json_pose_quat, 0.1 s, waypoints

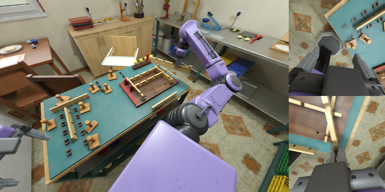R 271 -668 172, 0 0 -100, 15 -99 0, 9. L 370 110 251, 0 0 -100, 48 -88 0, 94. Base. Head -52 52. Camera 96 -60 564, 38 -49 -78, -79 -61 0
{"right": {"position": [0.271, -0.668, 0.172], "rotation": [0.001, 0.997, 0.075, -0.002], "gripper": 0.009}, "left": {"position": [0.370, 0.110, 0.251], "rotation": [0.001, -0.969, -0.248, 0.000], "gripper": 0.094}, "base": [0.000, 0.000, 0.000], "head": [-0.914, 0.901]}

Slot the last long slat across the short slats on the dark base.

{"right": {"position": [0.288, -0.636, 0.168], "rotation": [0.002, 0.961, 0.277, -0.002], "gripper": 0.000}, "head": [-0.903, 0.899]}
